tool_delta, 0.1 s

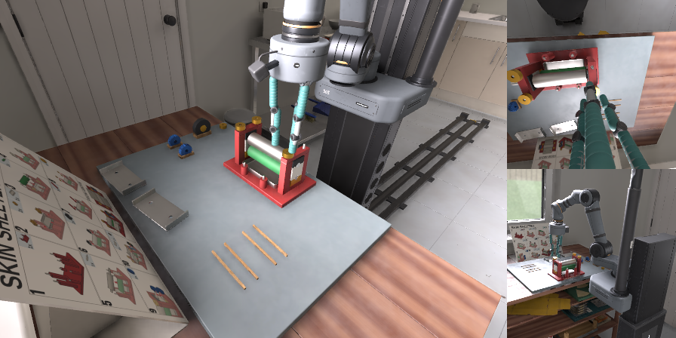R 81 299 506, -1 100 -1, 99 0 -17, 34. Base. Camera 467, 2 60 80, 100 -3 0

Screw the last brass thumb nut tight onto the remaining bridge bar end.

R524482497500500484507
